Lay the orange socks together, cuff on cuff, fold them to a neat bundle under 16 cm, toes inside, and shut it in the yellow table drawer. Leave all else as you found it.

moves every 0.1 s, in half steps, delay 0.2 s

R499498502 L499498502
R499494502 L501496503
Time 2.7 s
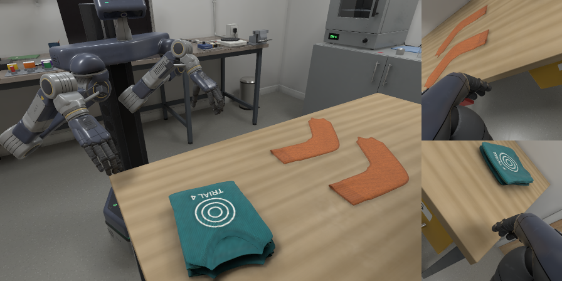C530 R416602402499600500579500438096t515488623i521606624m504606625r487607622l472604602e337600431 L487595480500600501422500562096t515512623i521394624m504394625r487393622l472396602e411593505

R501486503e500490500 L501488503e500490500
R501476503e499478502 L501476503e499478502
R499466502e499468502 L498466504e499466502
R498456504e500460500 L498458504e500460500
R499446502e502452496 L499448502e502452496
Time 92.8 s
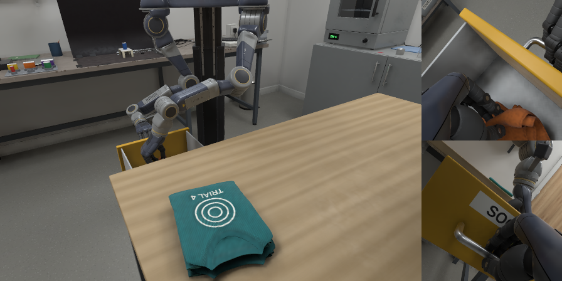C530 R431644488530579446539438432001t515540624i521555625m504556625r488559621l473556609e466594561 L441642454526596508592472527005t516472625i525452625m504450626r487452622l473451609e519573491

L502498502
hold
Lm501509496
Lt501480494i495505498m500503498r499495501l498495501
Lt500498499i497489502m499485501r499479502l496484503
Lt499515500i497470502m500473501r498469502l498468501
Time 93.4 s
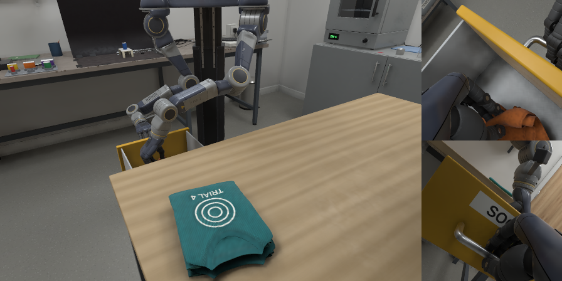C530 R431644488530579446539438431001t515540624i521555625m504556625r488559621l473556609e466594561 L440643453527596508592472527006t516472625i525452625m504450627r487452622l472450610e518573491

Lt500521499i500471500m501473499r500473500l501472500
Rl500498499 Lt500520499i498472497m501483498r502486498l502482498
Lt500510499i499486497m500489498r502492497l502492498
Lt500503500m500494499r501494498l501495498
Li500499500l501496499
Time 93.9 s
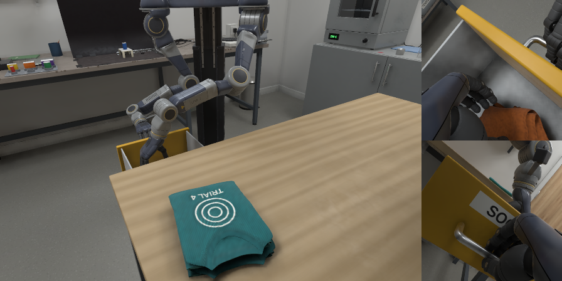C530 R431644488530579446539438431001t515540624i521555625m504556625r488559621l472557609e466594561 L440643453527596508592472527058t515491624i521417625m504420626r487420622l471417610e518573491

hold
Lt500499500
hold
L502496502
hold
L502494502
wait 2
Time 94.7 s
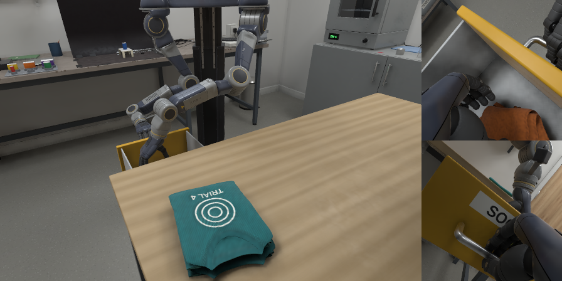C530 R431644488530579446539438431001t515540624i521555625m504556625r488559621l472557609e466594561 L440643453527596508592472527060t515491624i521416625m504416625r487415621l472413609e518572491

L502496502
hold
L502494504
L502492502
L502486500e503492492
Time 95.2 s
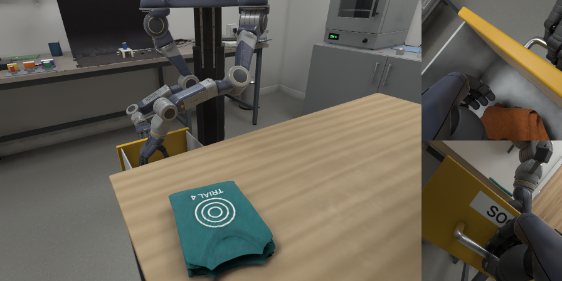C530 R431644488530579446539438431001t515540624i521555625m504556625r488559621l472557609e466594561 L440642453527596508592472527060t515491624i521416625m504416625r487415621l472413609e518572491

Rl501498500 L500476500e503490490
L502470500e505492491
L502464500498500502500e509494493
L506458499497498506500
L512454499497494510500
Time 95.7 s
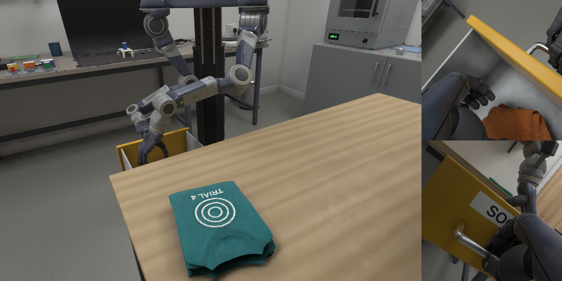C530 R431644488530579446539438431001t515540624i521555625m504556625r488559621l473557609e466594561 L440636453526596508592473527060t515491624i521416625m504416625r487415621l472413609e520571489

L516454500495492513500
Rm500498500 L518456500495492513500
L514464501495492513500
L510476503497494508500
L506486503
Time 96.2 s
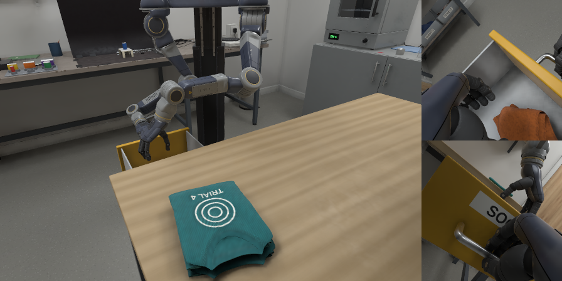C530 R431644488530579446539438431001t515540624i521555625m504556625r488559621l473557609e466594561 L443625452515599505593485535060t515491624i521416625m504416625r487415621l472413609e530574489

Rl500497499
Rr500497499
Rm501498499 L502498502
Lt500498500i500502500m500502500r500502500l500501500
L500502504500502502500t500494500i500505500m500505500r500505500l500504500
Rl501497499 L500506504500508502500i500505500l500504500
L501516508500516500500t500495500i500505500m500505500r500505500l500504500
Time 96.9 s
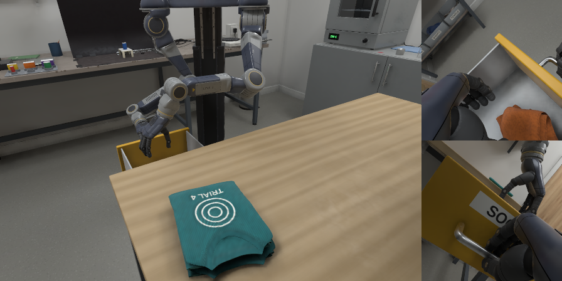C530 R431644488530579446539438431001t515540624i521555625m504556625r487559621l472556609e466594561 L443623452513599505592486536059t515490624i521416625m504416625r487415621l472413609e531575490

L497524510500522500500t500496500i500505500m500505500r500505500l500504500
L495530514500528500500t500499500i500501500m500501500l500504500
L496532516500530502500t500493500i500503500m500502500l500503500
L498536516500530502500t500501500i501500500
L497538514500530500500t500493499i500504499m500503499
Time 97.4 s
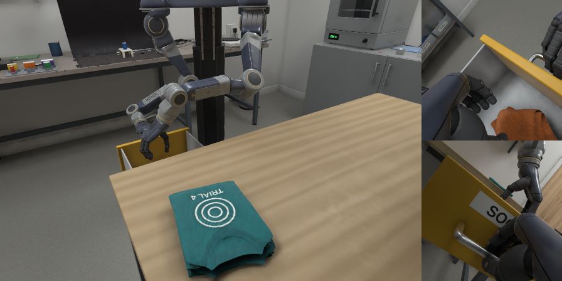C530 R431644488530579446539438431001t515540624i521555625m504556625r487559621l472556609e466594561 L442629454514599503597486520045t515484624i521423625m504423625r487423621l472420609e530575490

L497540510498524500500t500501500i500501500m500501500
L499542508498514502500
L503542506500508500500
L502540502
L502532502
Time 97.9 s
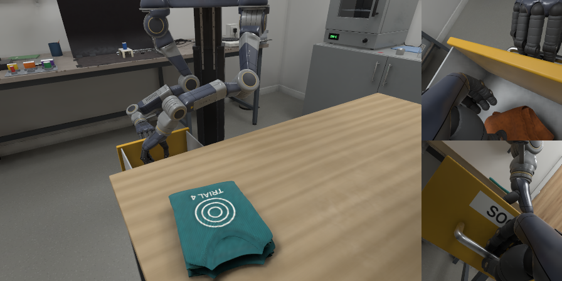C530 R431644488530579446539438432001t515540624i521555625m504556625r487559621l472556609e466594561 L441640457514599500599486497040t515480624i521425625m504425625r487424621l472422609e526576492

L502526504e494500501
L502518502e494496499
Rm500498498 L502510500
Ri500495498
hold
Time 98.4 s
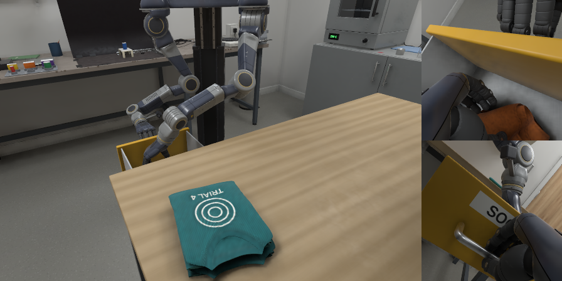C530 R431644488530579446539438431001t515540624i521555625m504556625r487559621l472556609e466594561 L441649457514599500599486495042t515482624i521425625m504425625r487424621l472422609e523576493

Rm500498499
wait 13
Rl502497499
hold
Rt505518493l501498499
hold
Rr500496498
Rl501499500
hold
Rr500497499
Lt500499500
hold
hold
Lt500495500i500504500m500505500r500505500l500504500
hold
Rl500498499 Li500504500m500505500r500505500l500504500
Lt500496500i500504500m500505500r500505500l500504500
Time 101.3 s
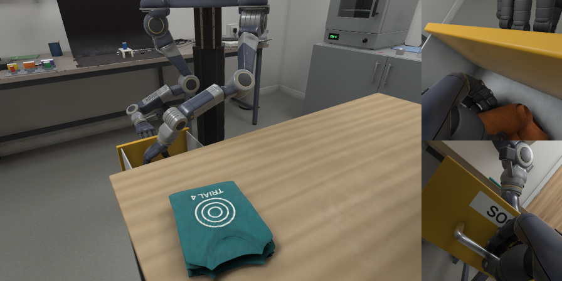C530 R431644488530579446539438431001t515540624i522555625m504556625r486559621l473557609e466594561 L441649457514599500599486495040t515481624i521426625m504426625r487425621l472423609e523576493

Lt500496500i500504500m500505500r500505500l500504500
Rr501496498 Lt500496500i500504500m500505500r500505500l500505500
Lt500495500i500504500m500505500r500505500l500505500
Lt500495500i500504500m500505500r500505500l501506500
Rr501497499 Lt500494500i500504500m500505500r500505500l501506500
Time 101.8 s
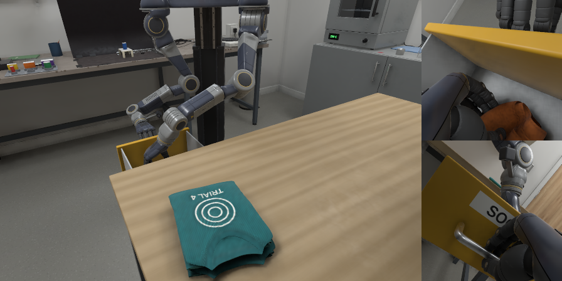C530 R431644488530579446539438431001t515540624i522555625m504556625r486559621l472557608e466594561 L441649457514599500599486495028t515476625i521432625m504434625r487433621l472429609e523576493

Lt500494500i500505500m500505500r500505500l500506500
Lt500494500i500505500m500505500r500505500l500506500
Lt500493500i500505500m500506500r500505500l500506500
Rr500496498 Lt500493499i500505500m500506499r500505500l500506500
Lt500492499i500505500m500506499r500505500l500506500
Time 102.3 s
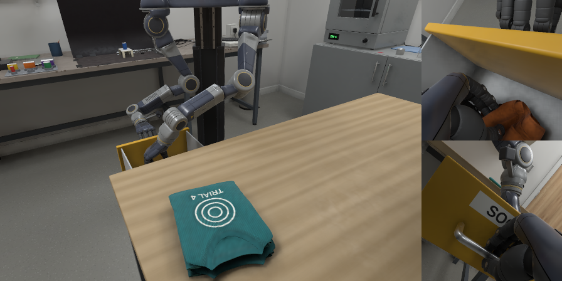C530 R431644488530579446539438431001t515540624i522555625m504556625r487559621l473557608e466594561 L441649457514599499599486495014t515470625i521440625m504442626r487441622l472440610e523576493

Lt500491499i500506500m500506499r500505500l500506500
Lt500497499i500506500m500506500r500505500l500506500
Rr501497499 Li500507499m500506499r500505500l500505500
Li500508499m500507499r500505500
Lt500492498i500504498m500503498
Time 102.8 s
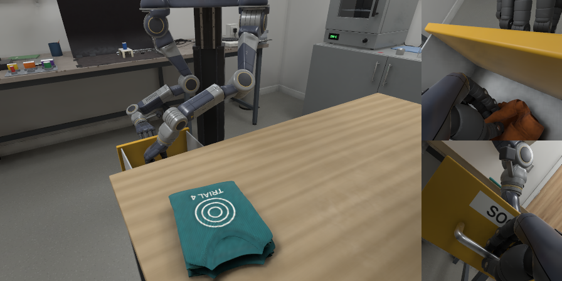C530 R431644488530579446539438431001t515540624i522555625m504556625r487559621l473557608e466594561 L441649457514599499599486495007t515468626i521444626m504447626r487448622l472448610e523576493

Lt501484496i499506497m501503497
R504494502 Lt501477494i499508497m501505497
Lt502474492i499509496m501506497
hold
Lt502474492m500507497
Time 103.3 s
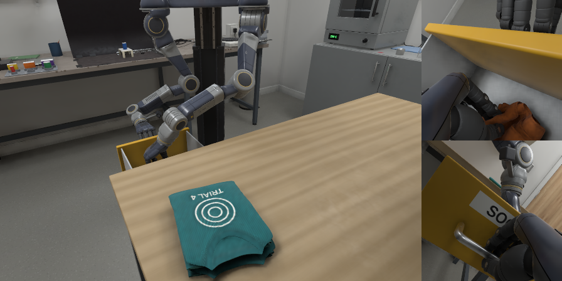C530 R431644488530579446539438431001t515540624i522555625m504556625r488559621l473557608e466594561 L441649457514599500599486495005t515469626i521450625m504449626r487452622l472451610e523576493

hold
Li498510496m500508497
Rl501499500 Lt502474491
hold
Li500511496
Rr500496498
hold
Lt502474491m502508496
Lt502473491
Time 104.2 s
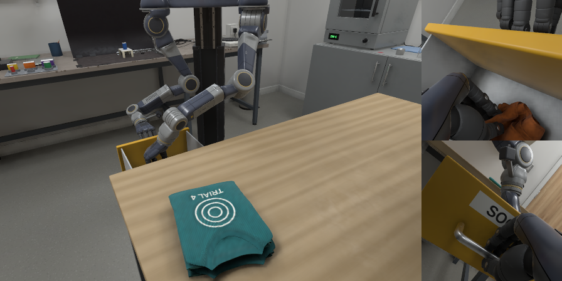C530 R431644488530579446538438431001t515540624i522555625m504556625r487559621l473557609e466594561 L441649457514599500599486495004t515468626i522449626m503450627r487452622l472451610e523576493

L502500504
hold
L500496502
L496492498500500502500
Rr501497499 L492490497500498502500
L489488495500494502500
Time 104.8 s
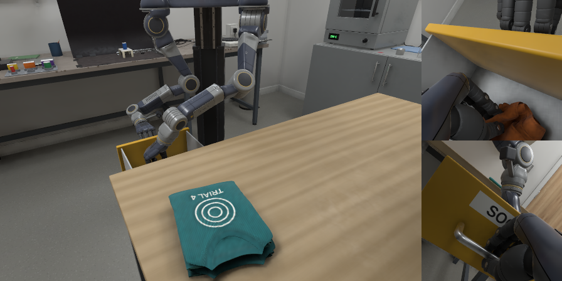C530 R431644488530579446538438431001t515540624i522555625m504556625r487559621l473557609e466594561 L441649457514599500599486495004t515468626i522449626m504449627r487452622l472451610e523576493

L489490493498486504500
L489494491499482508500
L489498491499478508500
L489498491499478508500
L493498495499484506500
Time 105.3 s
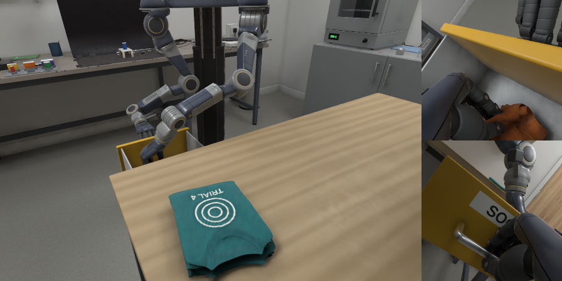C530 R431644488530579446538438431001t515540624i522555625m504556625r488559621l473557609e466594561 L437647454509600501599490509004t515468626i522449626m504449627r487452622l472451610e522576493

L498498498
L500498502500498502500
hold
hold
L504490504498498500500
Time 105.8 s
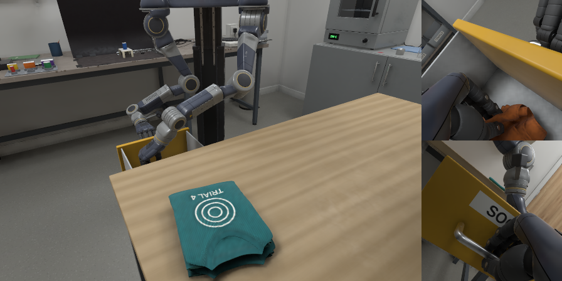C530 R431644488530579446538438431001t515540624i522555625m504556625r488559621l473557609e466594561 L435647453506600501598493516004t515468626i522449626m504449627r487452622l472451610e522577494

L509482505498498502500
L513470507498498504500
L517458506499496506500
L517448506499496508500
L515444509499494508500
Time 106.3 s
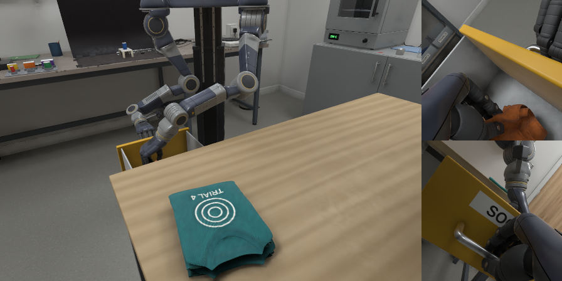C530 R431644488530579446538438431001t515540624i522555625m504556625r488559621l473557609e466594561 L437641454503600500598497518004t515468626i522449626m504449627r487452622l472451610e528579494

L509438505497492510500
Rl500498499 L502436504497492510500e524500496
L498436500497492510500
L494436499499492510500
L490438497499492508500
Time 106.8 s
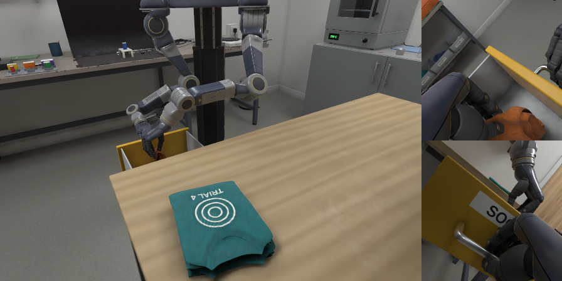C530 R431644488530579446538438431001t515540624i522555625m504556625r488559621l473557608e466594561 L438625454494600497597506525004t515468626i522449626m504449627r487452622l472451610e536581494

L484442496499492506500
L480448496499492506500
Rl501499500 L481452494499494506500
L486464495498496504500
L492476499498496502500
